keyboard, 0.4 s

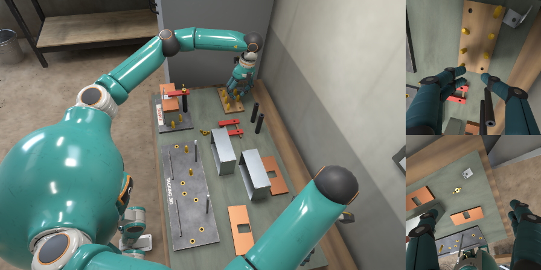R 241 657 218, 0 100 0, -17 0 -99, 126, tips 0 -75 146, 12 74 147, -12 74 147. L 153 754 804, -11 99 -5, 94 12 32, 26, tips 0 22 145, 12 -21 147, -12 -21 146. Base. Camera 854, 1 79 61, 100 -1 0

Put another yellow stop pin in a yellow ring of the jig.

L> d14 f18 w25 q6
